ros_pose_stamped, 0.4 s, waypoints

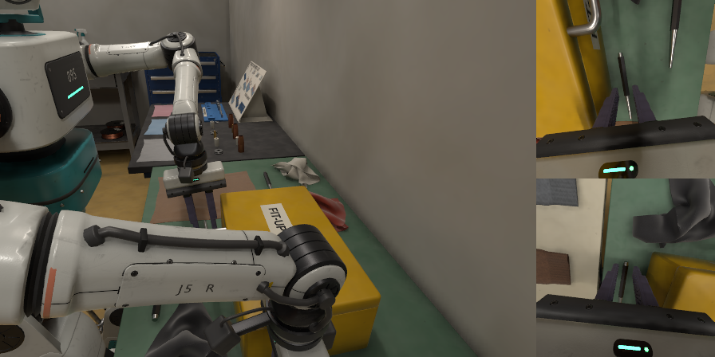R 464 -472 47, 0 9 -100, -2 100 9, 31. L 380 -72 47, 10 0 -99, -99 -3 -10, 30. Base. Camera 373 -701 511, 22 86 -46, 97 -23 3
right_pose: {position: {x: 0.4640, y: -0.4723, z: 0.0466}, orientation: {x: -0.012, y: 0.999, z: 0.044, w: 0.001}}
right_gripper: {position: 0.0306}
left_pose: {position: {x: 0.3802, y: -0.0721, z: 0.0468}, orientation: {x: -0.716, y: 0.696, z: -0.037, w: 0.035}}
left_gripper: {position: 0.0301}
base: {forward: 0.0000, left: 0.0000, turn_left: 0.000}

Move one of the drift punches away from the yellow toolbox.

right_pose: {position: {x: 0.4639, y: -0.4715, z: 0.0359}, orientation: {x: -0.012, y: 0.999, z: 0.044, w: 0.001}}
right_gripper: {position: 0.0276}
left_pose: {position: {x: 0.3806, y: -0.0721, z: 0.0367}, orientation: {x: -0.716, y: 0.696, z: -0.037, w: 0.035}}
base: {forward: -0.0001, left: 0.0000, turn_left: 0.000}
